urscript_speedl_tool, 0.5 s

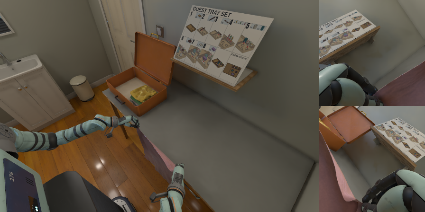R 42 679 246, 16 88 45, 30 -48 83, 0, tips 14 36 102, 19 47 105, 3 44 104. L -175 681 504, 59 81 1, -73 54 -43, 0, tips 12 -33 106, 18 -43 106, 6 -42 106. Base. Camera 836, -5 72 69, 100 7 0

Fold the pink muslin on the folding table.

speedl(in_tool([-0.043, -0.010, 0.169, 0.15, 0.00, 0.01]), a=5) # right
rq_move(255) # right
set_thumb([0.001, 0.002, 0.000]) # right
set_index([0.000, 0.000, 0.000]) # right
set_middle([0.000, 0.000, 0.000]) # right
speedl(in_tool([-0.063, 0.012, 0.162, -0.16, 0.00, -0.02]), a=5) # left
rq_move(255) # left
set_thumb([0.000, 0.000, 0.000]) # left
set_index([0.000, 0.000, 0.000]) # left
set_middle([0.000, 0.000, 0.000]) # left
set_base([0.000, 0.000, 0.000])
